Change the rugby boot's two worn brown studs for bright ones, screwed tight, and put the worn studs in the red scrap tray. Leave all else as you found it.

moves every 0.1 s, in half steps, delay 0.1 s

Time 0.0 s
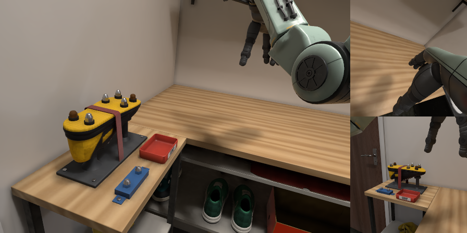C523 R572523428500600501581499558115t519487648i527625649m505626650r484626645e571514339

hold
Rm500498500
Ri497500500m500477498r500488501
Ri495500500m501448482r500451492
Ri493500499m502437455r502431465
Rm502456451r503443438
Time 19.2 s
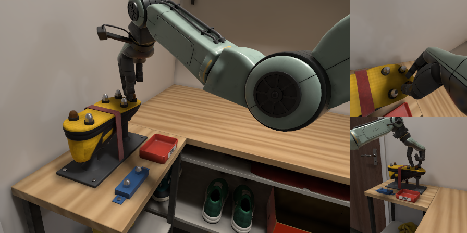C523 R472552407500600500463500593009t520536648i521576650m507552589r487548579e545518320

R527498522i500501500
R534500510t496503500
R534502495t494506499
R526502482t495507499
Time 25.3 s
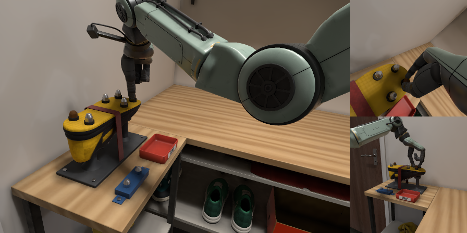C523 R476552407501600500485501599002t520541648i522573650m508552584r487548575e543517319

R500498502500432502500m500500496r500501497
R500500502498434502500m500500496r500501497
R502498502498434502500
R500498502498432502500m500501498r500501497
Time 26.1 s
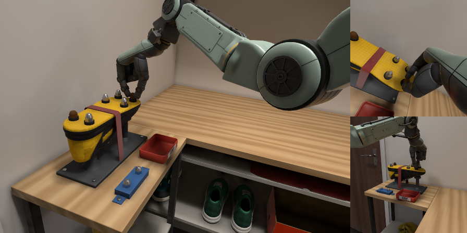C523 R476552407501600500407501537003t519541648i522572649m508554577r487550568e552513331

R500492500500498500500
R500486502
R500482500
R500478500t502507498i501493498
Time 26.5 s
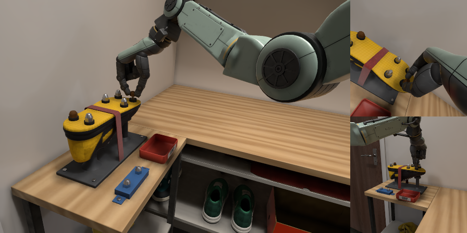C523 R476550407500600501405500532003t519541648i521573649m508554576r486552567e552512332

R500474500t502504499i501497499
R500472500i500497499m500499501r500499501
R500482500m500499502r500499502
hold
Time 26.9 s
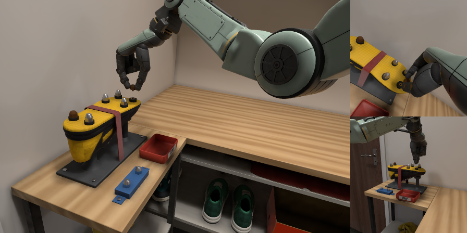C523 R476545407500600500405500532004t520541648i521574650m508554576r486552567e552511333

hold
R514490496500502502500
R529482490503506504500
R539486489508514511500t501505499i501495499m500500501
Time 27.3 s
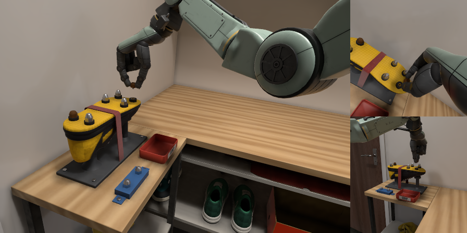C523 R477543407500600500405500533003t520541648i521574650m508553578r486551569e552512333

R543496486514524516500t501506498i501493498m500501500
R544500484517528518500t501508498i501492498m500500499r500500499
R550504481519530520500t501509498i501491498m500500498
R558508480519534522500t501510497i501490497
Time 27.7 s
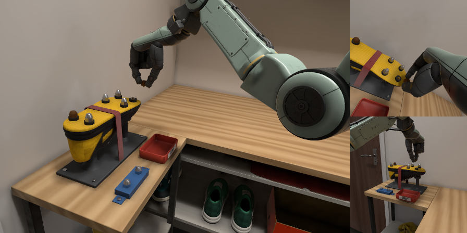C523 R486541405490599511413486547003t520541648i521573650m508554578r486551569e561525322

R560520480517538522500t502511497i502489497
R554538482515544522500r500501499
R537558489507546521500
R517576494497546519500
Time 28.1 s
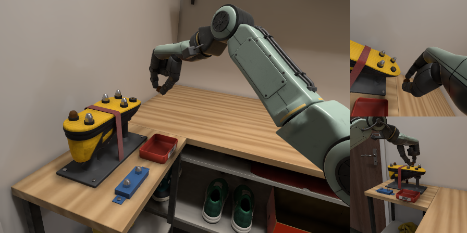C523 R496544402480594526430467564002t519542648i521573650m508554576r486551568e574539302

R504588499490546516500
R498590502490544514500
R496586503489540512500
R494578501491534509500
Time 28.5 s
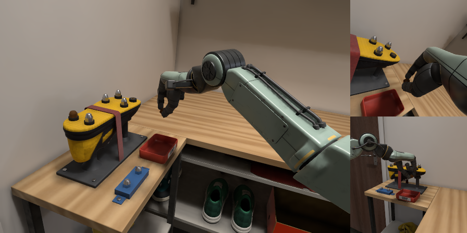C523 R500563401477592531465463586002t519541648i522573650m508553576r486552567e577542291

R494566501493530509500
R496540501497518505500
hold
R502500500t502510497i501492497
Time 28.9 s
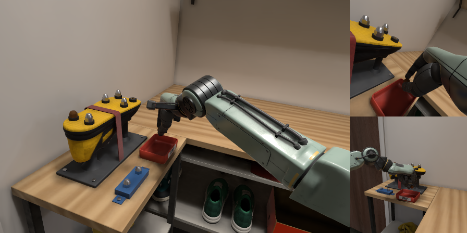C523 R499577401478593530487466593002t519541648i522573650m508553576r486552567e575542291

R502500498500500500500t502506498i500495498m500501499
Rt502504499i500497499m500500501r500499501
R498502500
R500512500m500499502r500499502
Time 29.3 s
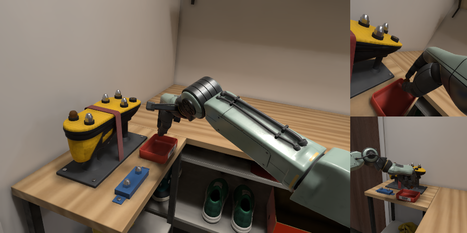C523 R499577401478593530487466593003t520541648i521573650m508554576r486552568e575542290

R502524498m500500502
R502534498
R500540500
R500538500
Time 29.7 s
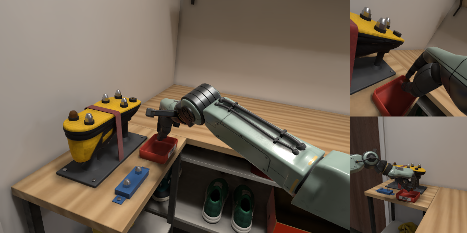C523 R499582401478593530487466593003t520541649i521574650m509553578r486551569e576542290

R500530500
R500516500
hold
hold
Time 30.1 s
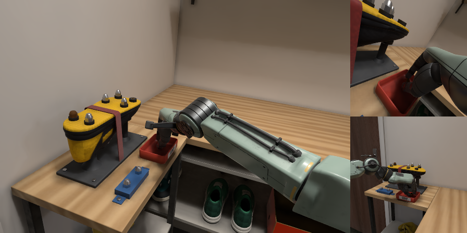C523 R499589401478593530487466593003t520541649i521574650m509553578r486551569e575542290

R502498498t500503499i500497499
R501500496500498500500t500501500i500499500
R501500494t500499500i500501500
R501496496
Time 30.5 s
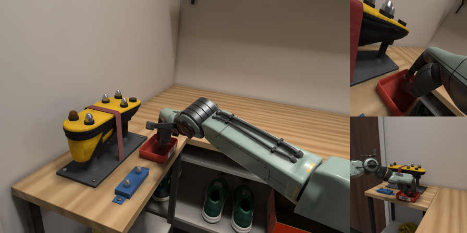C523 R499588400478593530486466593004t520540649i521574650m509553578r486551569e576543290

R500480498t500499500i500501500
R500458498500502500500t501499500i500501500
R500432498t500497500i499503500
R502414500t500495500m500500502r500499504
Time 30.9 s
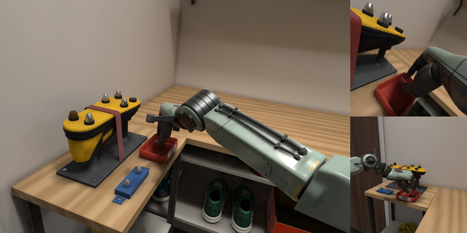C523 R500582400478593531487466593006t520539649i521576650m509554579r486551569e576543289

R504402501502492498500r500499506
R504398501503486495500i500501500m500498506r501498507
R504396499505486495500t499499500m499499505r501499506
R497398496505486493500
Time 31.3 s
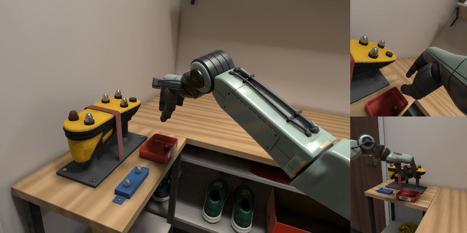C523 R500560400477592531480464591011t520535649i520579650m509552583r487549576e576542291

R476410485501482492500m500500503r500500502
R452424470497480490500t500499500m500500503
R428456459490480487500
R413484453486480484500m500500503
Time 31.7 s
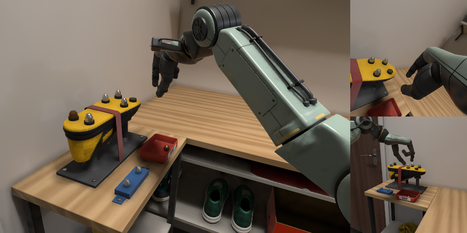C523 R493541395479594528466466588012t519534649i521579650m508552587r487549579e571540296

R408498450484482484500m500501503
R408500448484482486500
R410502448486482488500
R410502448486482488500
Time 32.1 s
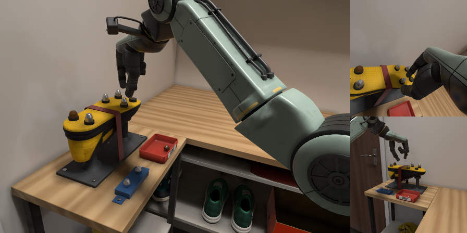C523 R473541383488598515450481585013t519533649i521579650m508553590r487549579e557534301

R410504448484482486500
R411510452484482484500
R424526458488484487500
R441540466493490495500
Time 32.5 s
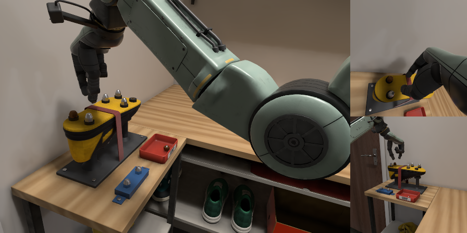C523 R454543371499600503438497578013t519533649i521579650m508553590r487549579e543525304

R469546480496496499500
R493540495
R502524502
hold
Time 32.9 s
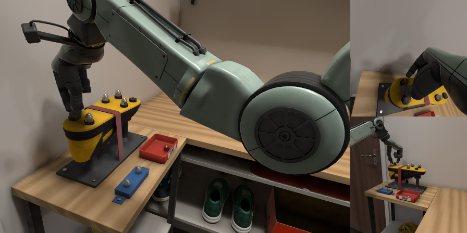C523 R448552367501600500436501576013t519533649i521579650m508553590r487549579e539523303

hold
hold
Rt500502500i500499500
R502500500500498502500t500505500i500496500
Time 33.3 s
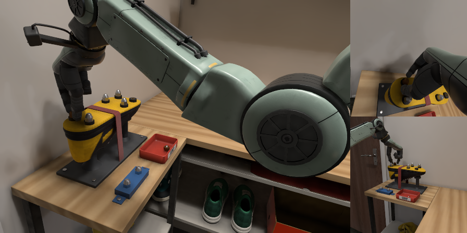C523 R448553367501600500436500577013t519534649i521579650m508553590r487549579e539523303

Ri500496500
R500502500500498500500t500505500i500495500
Rt500504500i501495500
R500500500500498500500t500504500i501495500
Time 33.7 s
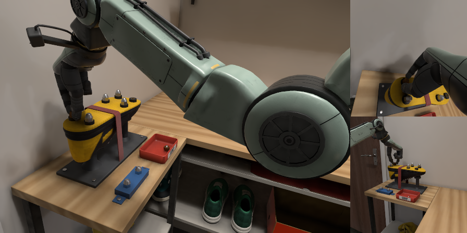C523 R448553367500600500435500576006t520539649i521575650m508553590r487549579e540524303

R500498500500496500500t500501500i500499500
R500500500500494500500t501516495i502485495m500500498r500500499
R500502500500480500500t504532487i506469486m500499496r500500496
R500504500500464500500t506542479i509460478
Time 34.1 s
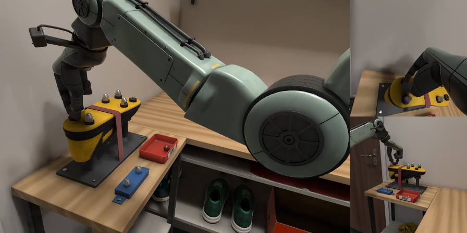C523 R448553367500600500431500572002t520541649i521571650m508553589r487549579e540524303

R500502500500456500500t505541479m500500496r500500496
R500502500500454500500t503542479i508459478m500500496r500500497
R498502498498454500500t502541479m500500496r500500497
R498502498498454500500m500500496r500501497
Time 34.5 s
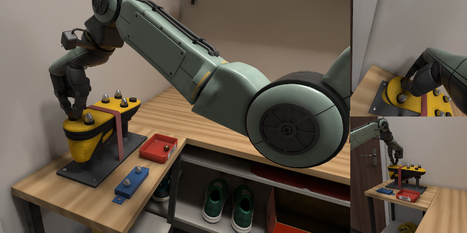C523 R448553367500600501411500546000t523543648i521571650m508553584r487549573e542523307

R500502498498456500500
R500502500500454500500i508459477m500500496r500501497
R500502502500446500500
R500502502498438500500t509540480m500500497r500501497
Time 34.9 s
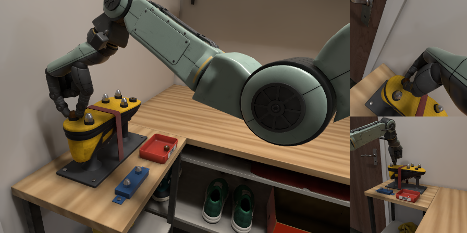C523 R448553367500600501401500510000t516543648i522571650m508553579r487550570e542520313

R500502502498436500500
R500502502500440500500m500501498r499502499
R500502502500462500500t512541479i508460478
hold
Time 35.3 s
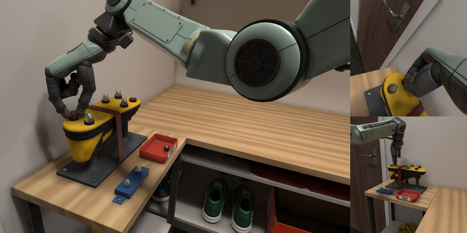C523 R448553367499600500405500469000t515543648i522570650m508553577r486551568e537509323

hold
hold
Rt506522492i504478491
R500500502500502498500t499500500i500499500
Rt500499500i500501500
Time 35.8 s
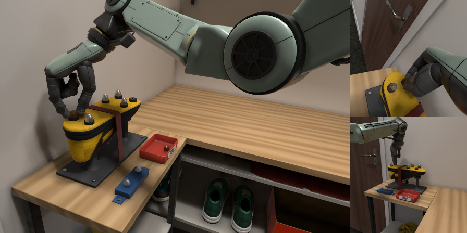C523 R448553367499600500407499463000t515543648i522571650m508554576r486552568e536507324

R500500502500504500500
Rt501500500
R500500502500504500500t501500500i500500499
R500500500500518500500t501495500i499504500m500500501r500500501
